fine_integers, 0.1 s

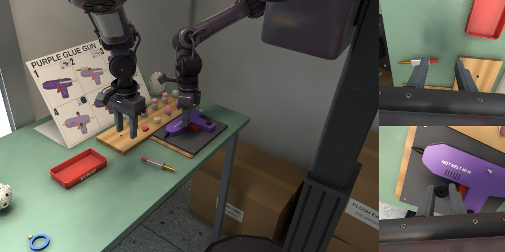R 389 -5 73, -1 0 -100, 44 -90 0, 22. L 427 244 144, 0 0 -100, 100 0 0, 42. Base. Camera -154 832 705, 44 -71 -55, -82 -56 6
38863,-539,7290,-30576,-7143,81,2179,42674,24397,14375,22203,22221,-68,4236,0,0,0

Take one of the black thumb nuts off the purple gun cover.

37685,1012,7284,-31424,331,-57,1165,42673,24395,14370,22210,22227,-67,4236,7,-8,-3
